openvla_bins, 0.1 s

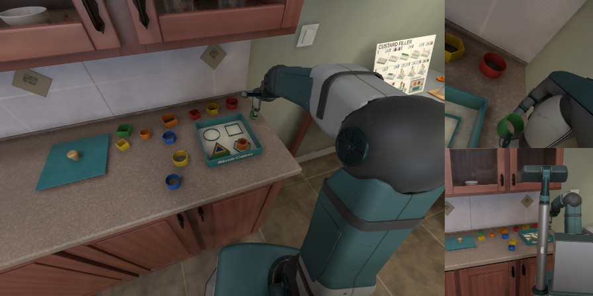R 127 -144 721, -9 64 76, 5 -76 64, 17, tips 15 23 124, 15 67 125, 7 44 72. Base. Head 6 50. Camera 1426, 0 -65 -76

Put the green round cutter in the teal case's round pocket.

119 129 123 128 124 123 37 128 128 128 128 128 128 128 128 128 128 128 128 128 128
